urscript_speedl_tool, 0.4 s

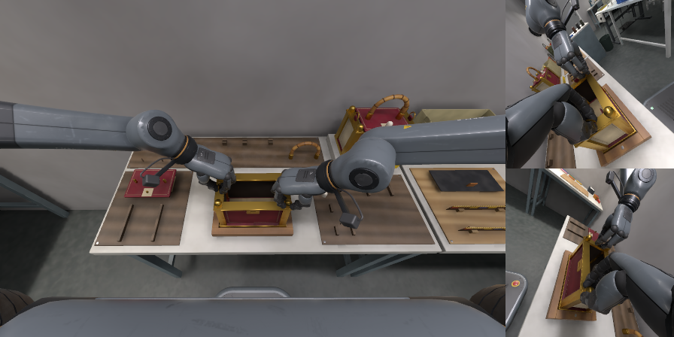R 92 478 228, 0 100 1, -93 0 36, 9, tips 19 35 123, 25 59 125, 6 63 125, -13 41 57. L -87 478 272, 0 100 1, -100 0 0, 0, tips 16 -37 123, 24 -52 124, 6 -53 124, -14 -43 56. Base. Head 0 55. Camera 1405, 0 82 57, 100 0 0

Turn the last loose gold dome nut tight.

speedl(in_tool([-0.005, 0.000, -0.001, 0.01, 0.02, -0.17]), a=5) # right
rq_move(214) # right
set_thumb([-0.007, -0.029, 0.007]) # right
set_index([0.002, 0.018, 0.005]) # right
set_middle([0.000, 0.023, 0.005]) # right
set_ring([0.000, 0.000, 0.000]) # right
speedl(in_tool([0.000, 0.000, 0.000, 0.00, 0.00, 0.00]), a=5) # left
rq_move(255) # left
set_thumb([0.000, 0.000, 0.000]) # left
set_index([0.000, 0.000, 0.000]) # left
set_middle([0.000, 0.000, 0.000]) # left
set_ring([0.000, 0.000, 0.000]) # left
set_base([0.000, 0.000, 0.000])
set_head([0.00, 0.00])
